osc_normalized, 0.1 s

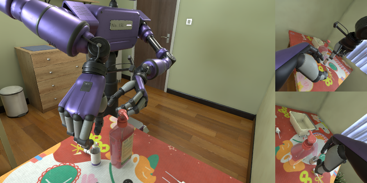R 669 -746 127, 0 0 -100, 44 -90 0, 18, tips 30 50 195, 29 114 197, 11 76 129, -17 70 115, -37 68 104. L 590 -537 145, -25 -89 -39, -96 27 0, 63, tips 26 -37 217, 41 -127 219, 11 -127 219, -18 -70 115, -38 -69 104. Camera 1062 -1044 553, -51 75 -42, 81 59 6

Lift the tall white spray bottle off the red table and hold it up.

[0.004, -0.006, -0.045, 0.000, 0.000, 0.000, 0.81, 0.000, 0.000, 0.000, 0.000, -0.006, -0.005, 0.000, -0.006, -0.009, 0.006, 0.000, -0.009, -0.001, 0.000, -0.007, 0.000, 0.000, 0.000, 0.000, 0.000, 0.000, 0.24, 0.000, 0.000, 0.000, 0.000, 0.000, 0.000, 0.000, 0.000, 0.000, 0.000, 0.000, 0.000, 0.000, 0.000, 0.000]
